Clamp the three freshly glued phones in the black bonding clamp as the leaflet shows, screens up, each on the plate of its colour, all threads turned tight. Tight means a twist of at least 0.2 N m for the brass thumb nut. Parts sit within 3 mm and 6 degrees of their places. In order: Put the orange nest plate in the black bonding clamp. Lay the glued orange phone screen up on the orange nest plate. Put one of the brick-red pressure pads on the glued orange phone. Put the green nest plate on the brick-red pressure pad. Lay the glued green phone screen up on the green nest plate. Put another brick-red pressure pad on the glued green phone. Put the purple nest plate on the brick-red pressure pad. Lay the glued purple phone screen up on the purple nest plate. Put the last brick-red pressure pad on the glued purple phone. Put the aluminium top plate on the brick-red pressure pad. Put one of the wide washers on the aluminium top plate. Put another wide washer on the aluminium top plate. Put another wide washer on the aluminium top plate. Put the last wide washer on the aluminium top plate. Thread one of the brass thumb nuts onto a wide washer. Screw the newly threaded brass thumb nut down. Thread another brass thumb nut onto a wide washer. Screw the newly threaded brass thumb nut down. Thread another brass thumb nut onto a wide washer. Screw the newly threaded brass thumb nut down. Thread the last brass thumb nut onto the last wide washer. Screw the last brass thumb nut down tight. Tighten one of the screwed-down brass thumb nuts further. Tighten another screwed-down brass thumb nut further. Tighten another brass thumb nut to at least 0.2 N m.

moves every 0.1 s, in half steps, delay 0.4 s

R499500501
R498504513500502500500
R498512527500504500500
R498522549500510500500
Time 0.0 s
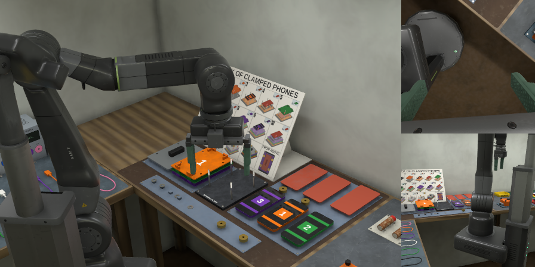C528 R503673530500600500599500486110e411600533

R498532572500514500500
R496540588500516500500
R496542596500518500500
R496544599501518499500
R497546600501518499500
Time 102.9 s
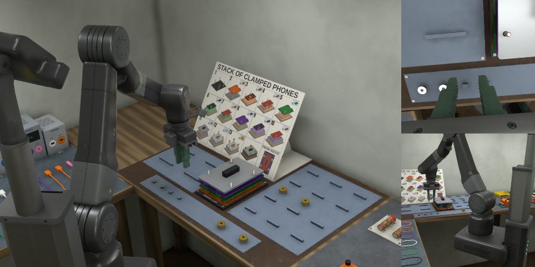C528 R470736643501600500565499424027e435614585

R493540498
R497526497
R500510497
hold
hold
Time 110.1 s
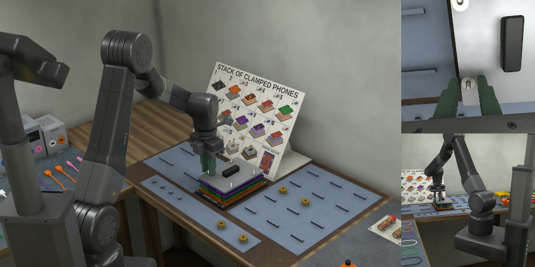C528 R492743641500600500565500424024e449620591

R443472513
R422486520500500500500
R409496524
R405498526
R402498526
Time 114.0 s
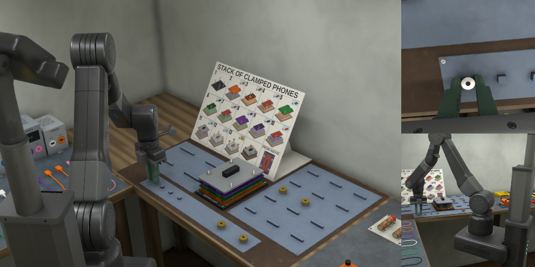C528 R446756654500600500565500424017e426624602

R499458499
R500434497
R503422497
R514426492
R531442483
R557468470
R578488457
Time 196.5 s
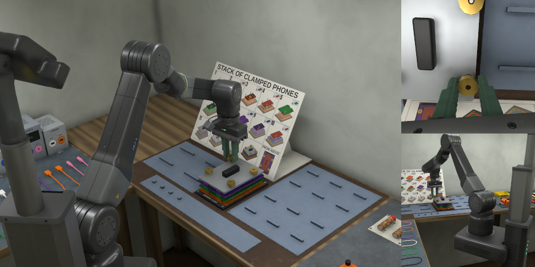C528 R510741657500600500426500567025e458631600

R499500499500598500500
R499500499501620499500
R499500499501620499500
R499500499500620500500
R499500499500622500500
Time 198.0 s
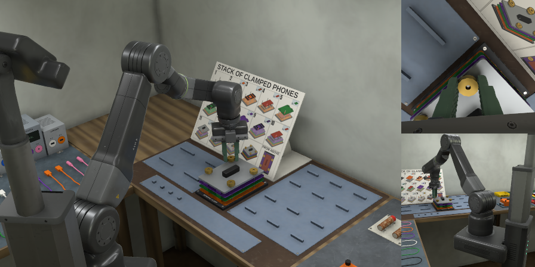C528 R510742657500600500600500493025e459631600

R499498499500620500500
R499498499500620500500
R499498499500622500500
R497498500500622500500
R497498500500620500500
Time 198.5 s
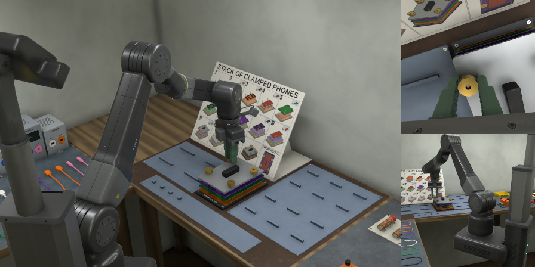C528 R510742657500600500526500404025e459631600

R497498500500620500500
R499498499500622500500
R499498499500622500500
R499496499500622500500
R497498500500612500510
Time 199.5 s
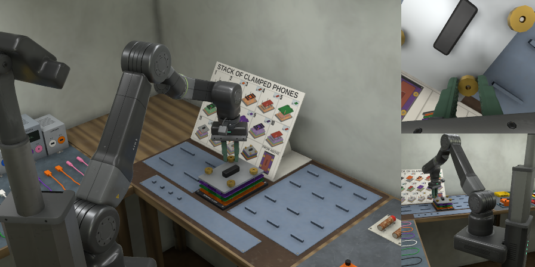C528 R510742657500600500403500526025e459631600

hold
hold
R499500499500450500500
R499500499500400500500
R499498499500382500500
R497498497500380500500
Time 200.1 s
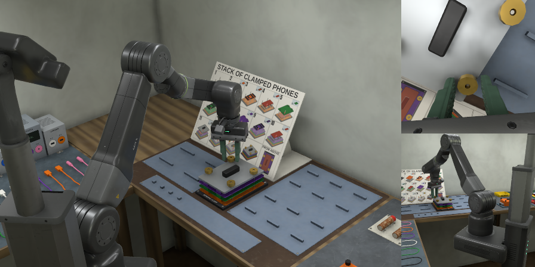C528 R510742657500600500404500527033e459631600

R497498497500380500500
R499498499500380500500
R499498499500378500500
R499498499500378500500
R499498499500380500500
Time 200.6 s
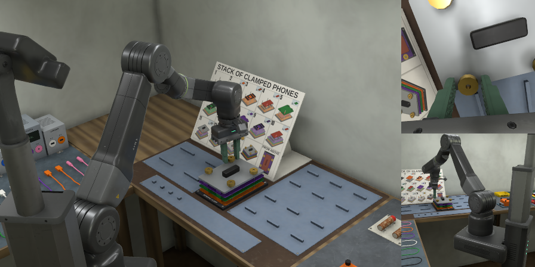C528 R510742657500600500427500432033e459631600

R499498499500380500500
R497498497500378500500
R497498497500378500500
R499498499500380500500
R499498499500380500500
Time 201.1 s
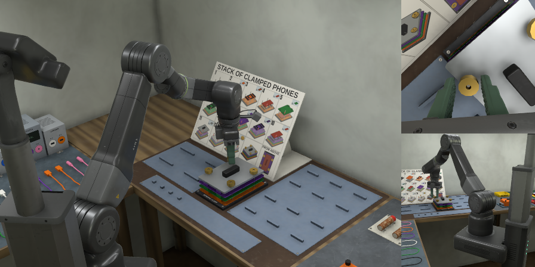C528 R510742657500600500529500404033e459631600

R499498499500378500500
R499498499500378500500
R499498499500380500500
R496498499500380500500
R496498499501380499500
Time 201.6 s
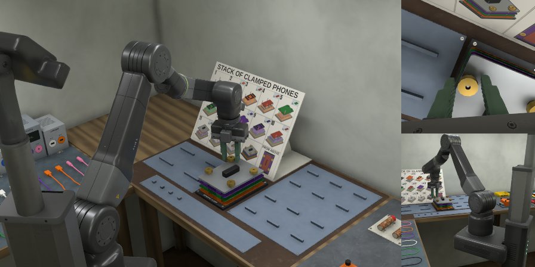C528 R510742657500600500597500474033e459631600

R499498499501378499500
R499498499500378500500
R499498499500380500500
R499498499500380500500
R499498499500380500500
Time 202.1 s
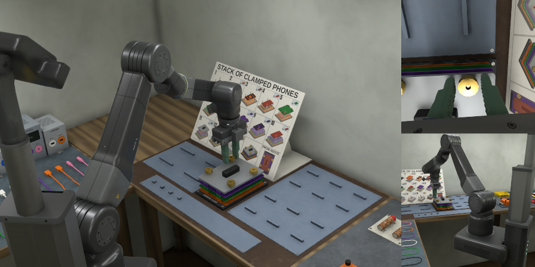C528 R510742657500600500556500583033e459631600

R499498499500378500500
R497498497501386499483
R497498497501428499500
hold
hold
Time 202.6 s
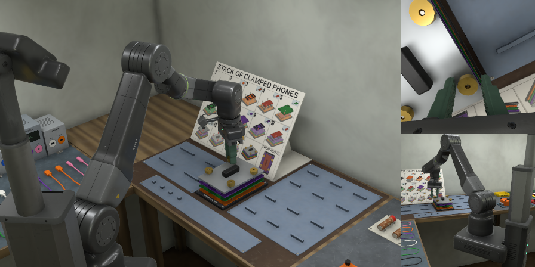C528 R510742657500600500461500592033e459631600

hold
hold
R499498499500500500500
hold
hold
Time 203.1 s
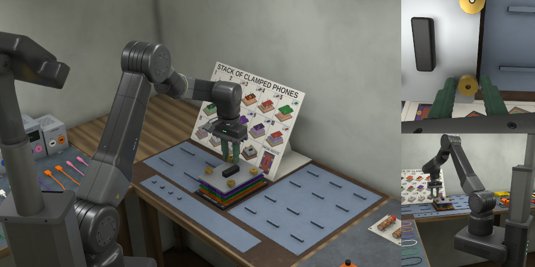C528 R510742657500600500426500567033e459631600

R499498499500500500492
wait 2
R499498499500550500500
R499498499500600500500
R499498499500618500500
R499498499500620500500
R499498499500622500500
R499498499500622500500
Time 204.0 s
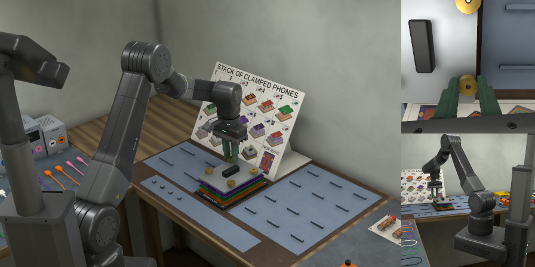C528 R510742657500600500436500577023e459631600

R499498499500620500500
R499498499500620500500
R499498499500622500500
R499498499500622500500
R499498499500620500500
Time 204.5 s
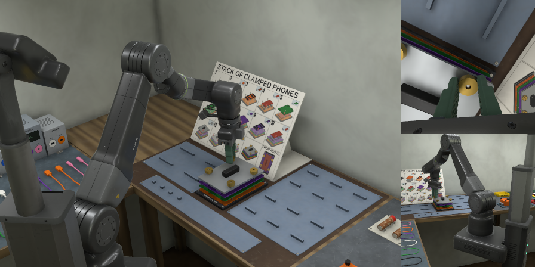C528 R510742657500600500540500592023e459631600

R499498499500620500500
R499498499500622500500
R499498499500622500500
R499498499500622500500
R499498499500620500500
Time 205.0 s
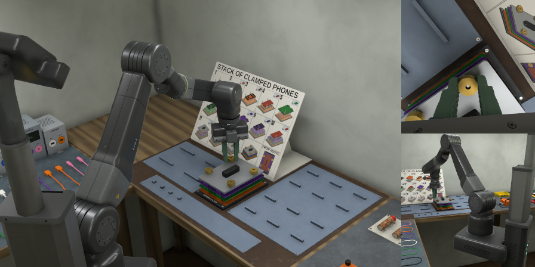C528 R510742657500600500600500504023e459631600

R499498499500620500500
R499498499500622500500
R499498499500622500500
R499498499500620500500
R499498499500620500500
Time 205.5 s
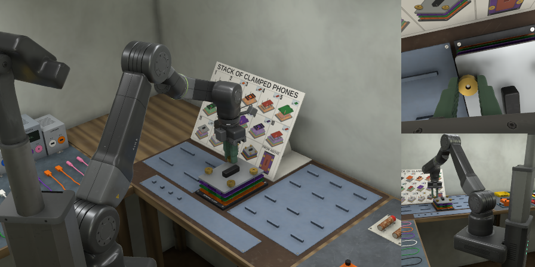C528 R510742657500600500537500407023e459631600

R499498499500622500500
R499498499500622500500
R499498499500622500500
R499498499500620500500
R499498499500612500510
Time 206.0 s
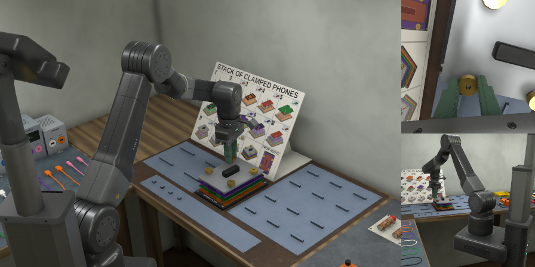C528 R510742657500600500432500426023e459631600

R499498499500572500500
hold
R499498499500504500500
hold
hold
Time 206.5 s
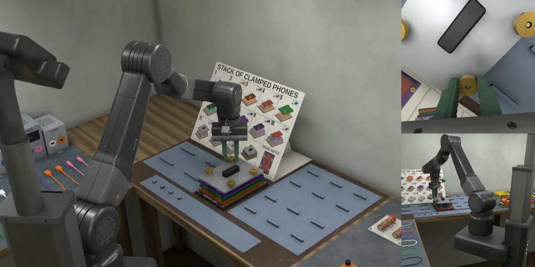C528 R510742657500600500403500523023e459631600

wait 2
R497498500500450500500
R497498500500400500500
R497498497500380500500
R497498497500380500500
R499498499501380499500
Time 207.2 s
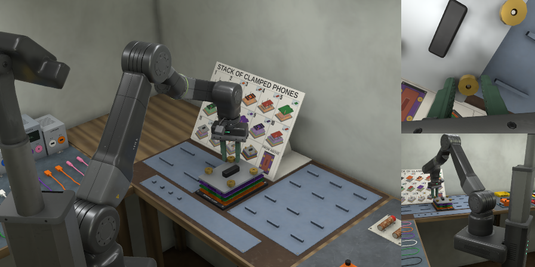C528 R510742657500600500403500524033e459631600

R499498499501380499500
R499498499500378500500
R499498499500378500500
R499498499500380500500
R497498497500380500500
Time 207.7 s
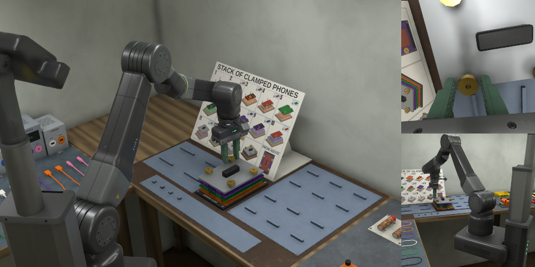C528 R510742657500600500434500424033e459631600

R497498497500378500500
R499498499499378499500
R499498499499380499500
R497498500500380500500
R497498500500378500500
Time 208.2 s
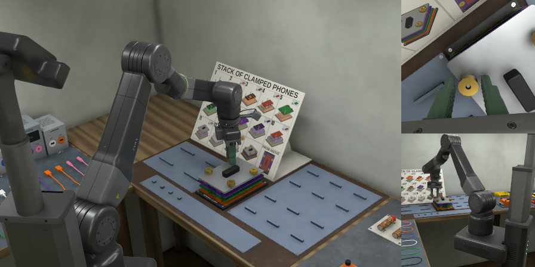C528 R510742657500600500529500404033e459631600

R499498499500378500500
R497498497500380500500
R497498497500380500500
R499498499500380500500
R499498499500378500500
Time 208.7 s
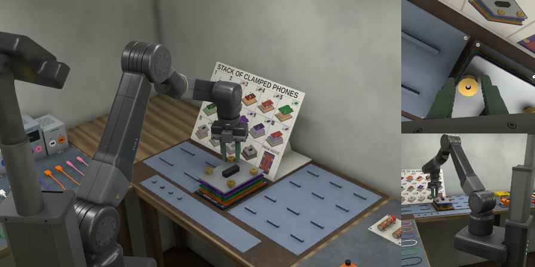C528 R510742657500600500599500485033e459631600

R499498499501378499500
R499498499501380499500
R499498499500380500500
R499498499500378500500
R497498497500378500500
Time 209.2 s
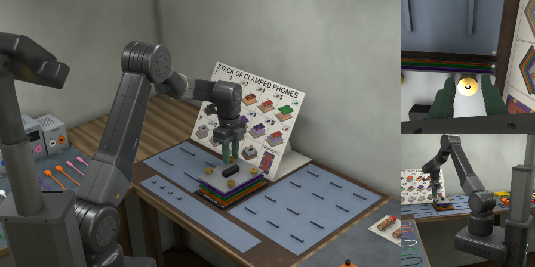C528 R510742657500600500547500588033e459631600

R497498497500388500483
R497498500500430500500
R497498500500474500500
hold
hold
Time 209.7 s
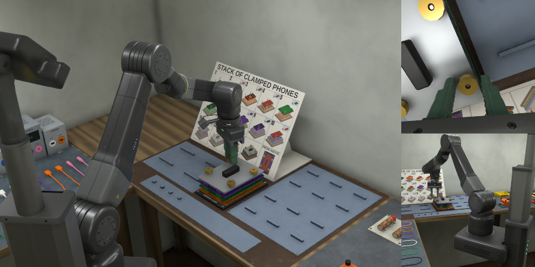C528 R510742657500600500441500581033e459631600

hold
R499498499500550500500
R499498499500600500500
R499498499500620500500
R499498499500620500500
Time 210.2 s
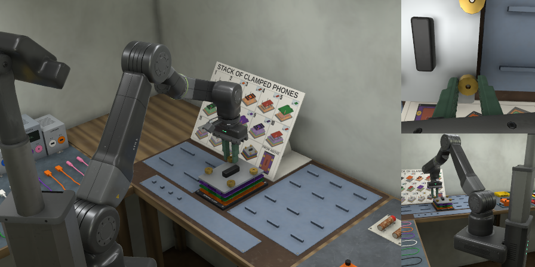C528 R510742657500600500426500567025e459631600

R499498499500620500500
R497498500500622500500
R497498500500622500500
R497498500500620500500
R497498500500620500500
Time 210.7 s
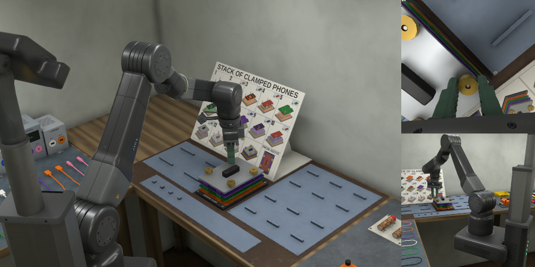C528 R510742657500600500508500600025e459631600

R497498500500622500500
R497498500500622500500
R497498500500620500500
R499498499500620500500
R499498499500622500500
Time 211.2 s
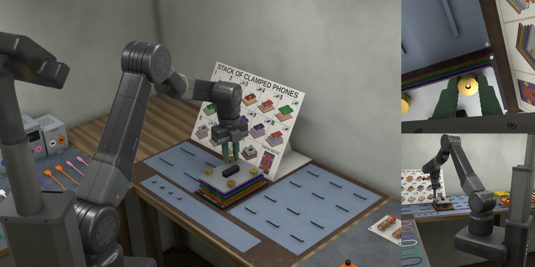C528 R510742657500600500597500526025e459631600

R499498499500622500500
R497498500500620500500
R497498500500620500500
R499498499500622500500
R499498499500622500500
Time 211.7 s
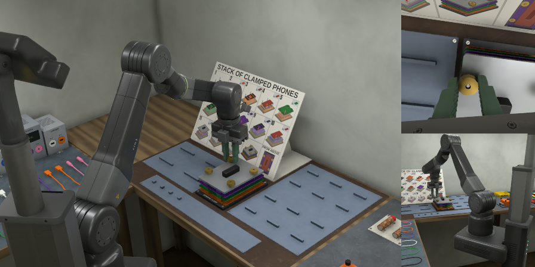C528 R510742657500600500565500424025e459631600

R499498499500622500500
R499498499500620500500
R499498499500620500500
R499498499500622500500
R499498499500622500500
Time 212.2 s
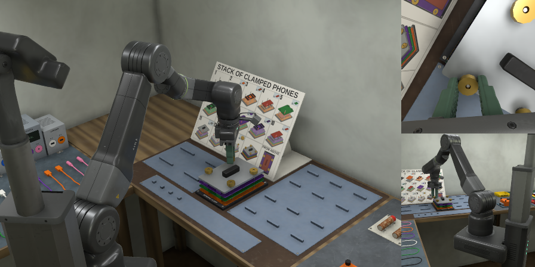C528 R510742657500600500460500408025e459631600

R499498499500622500500
R499498499500612500510
R499498499500570500508
R499498499500526500500
hold
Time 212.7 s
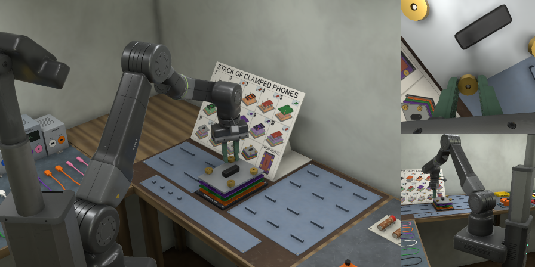C528 R510742657500600500401500485025e459631600

hold
hold
hold
hold
R497498497500452500500
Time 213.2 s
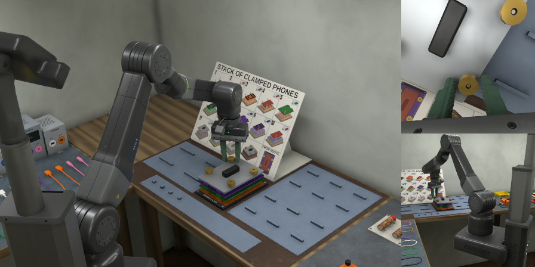C528 R510742657500600500404500528033e459631600

R497498497501402499500
R497498500501380499500
R497498500500378500500
R499498499500380500500
R499498499500380500500
R499498499500378500500
R499500499500378500500
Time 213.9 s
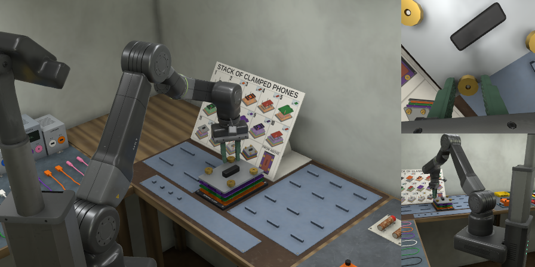C528 R510742657500600500408500460033e459631600

R497498497500380500500
R497498497500380500500
R499498499500378500500
R499498499500378500500
R499498499501380499500
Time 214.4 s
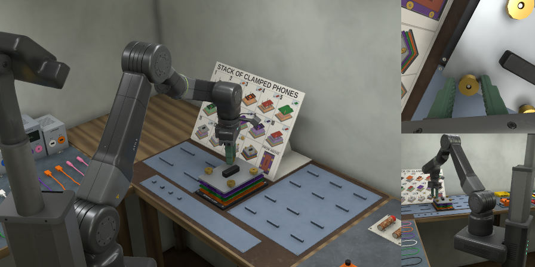C528 R510743657500600500496500400033e459631600

R497498497501380499500
R497498497500380500500
R497498500499378499500
R499498499499378499500
R499498499500380500500
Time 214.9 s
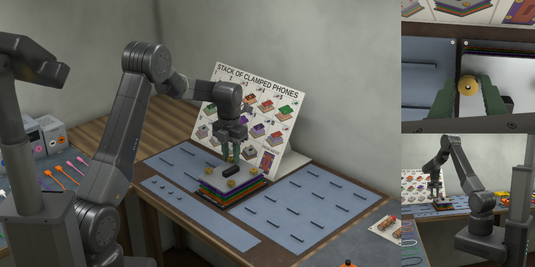C528 R510742657500600500582500443033e459631600

R499498499500380500500
R499498499500380500500
R496498499500378500500
R499498499500378500500
R499498499501380499500
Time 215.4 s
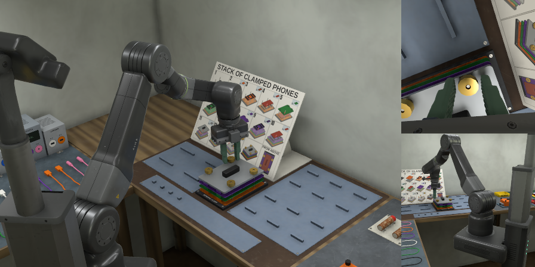C528 R510742657500600500587500549033e459631600

R499498499500380500500
R497498497500380500500
R499498499500388500483
R499498499500428500500
hold
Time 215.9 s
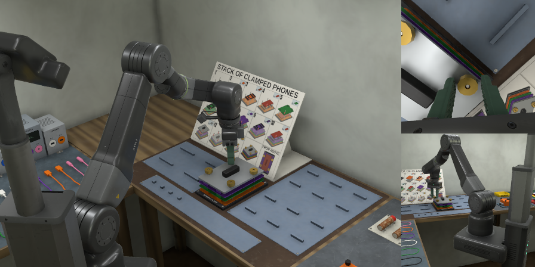C528 R510742657500600500493500600033e459631600

R497498500500496500500
hold
hold
hold
hold
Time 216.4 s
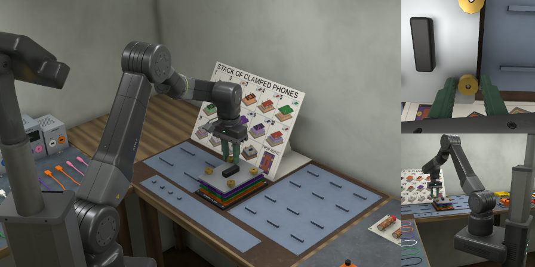C528 R510742657500600500426500567033e459632600

R497498497501550499500
R497498497501600499500
R497498497501620501500
R496498499501620501500
R497498500500620500500
R497498500500622500500
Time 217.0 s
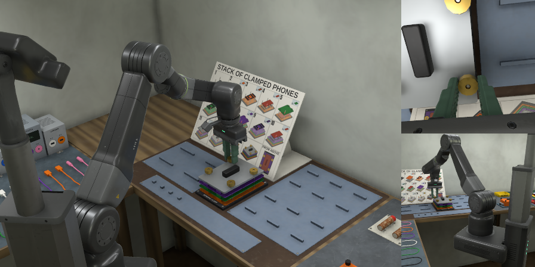C528 R510742657501600500445500583024e459631600

R497498500500622500500
R497498500500622500500
R497498500500620500500
R497498500500620500500
R497498500500622500500
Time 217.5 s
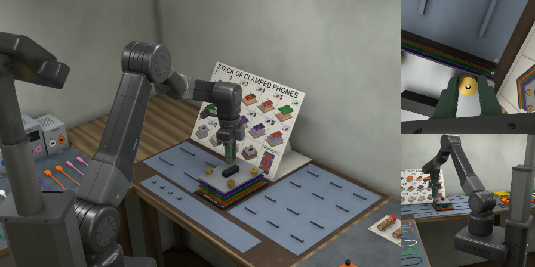C528 R510743657500600500551500586024e459631600

R497498500501622499500
R497498500501622499500
R497498500500622500500
R497498500500620500500
R499498499500620500500
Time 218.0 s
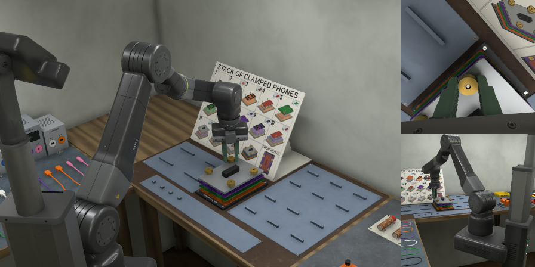C528 R510743657500600500598500481024e459631600

R499498499501622499500
R499498499501622499500
R499498499500622500500
R499498499500622500500
R499498499500622500500
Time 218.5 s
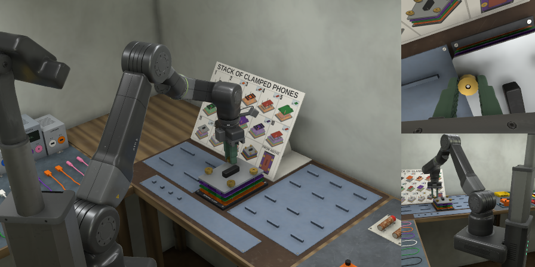C528 R510743657500600500526500403024e459631600

R499498499500622500500
R499498499500622500500
R499498499500620500500
R499498499500620500500
R499498499500614500510
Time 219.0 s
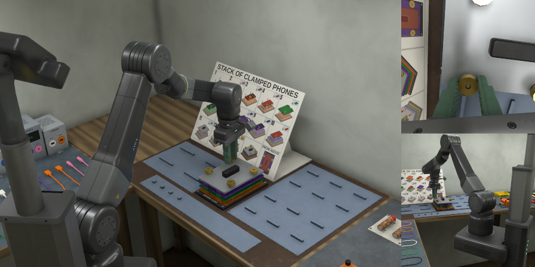C528 R510743657500600500432500427024e459632600

R499498499500572500509
R499498499500528500500
hold
hold
hold
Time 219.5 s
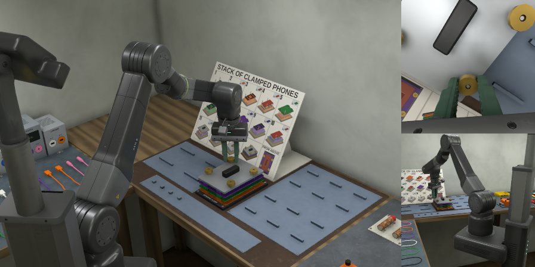C528 R510743657500600500403500523024e459632600

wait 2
R497498497501450499500
R497498497501400499500
R496498499500380500500
R497498500500380500500
R499498499500378500500
